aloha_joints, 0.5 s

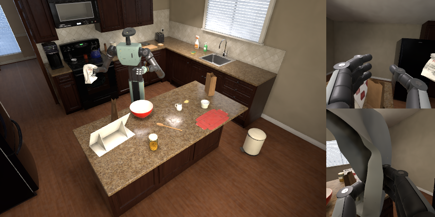R joints -12 30 17 127 -16 -11 130, 596 -324 1316, 96 22 16, 23 -97 0, 2, tips 0 -22 144, 23 -4 145, 0 -3 145, -23 -3 145. L joints 15 37 13 120 -38 -4 151, 634 255 1440, 81 -55 21, -57 -82 2, 40, tips 0 29 145, 23 -28 146, 0 -28 147, -23 -28 146. Torso joints 927. Base. Camera 2443 853 2303, -80 -13 -59, -16 99 0
[0.261, 0.654, 0.220, 2.091, -0.655, -0.066, 2.632, 0.31, 0.000, 0.029, 0.145, 0.023, -0.028, 0.146, 0.000, -0.028, 0.147, -0.023, -0.028, 0.146, -0.206, 0.521, 0.288, 2.223, -0.280, -0.188, 2.270, 0.01, 0.000, -0.022, 0.144, 0.023, -0.004, 0.145, 0.000, -0.003, 0.145, -0.023, -0.003, 0.145, 0.927, 0.000, 0.000, 0.000]

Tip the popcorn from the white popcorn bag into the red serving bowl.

[0.262, 0.653, 0.217, 2.091, -0.654, -0.069, 2.631, 0.32, 0.000, 0.030, 0.145, 0.023, -0.028, 0.146, 0.000, -0.028, 0.147, -0.023, -0.028, 0.146, -0.206, 0.523, 0.290, 2.220, -0.282, -0.185, 2.272, 0.00, 0.000, -0.012, 0.140, 0.023, -0.008, 0.143, 0.000, -0.009, 0.143, -0.023, -0.007, 0.143, 0.927, 0.001, 0.047, 0.136]
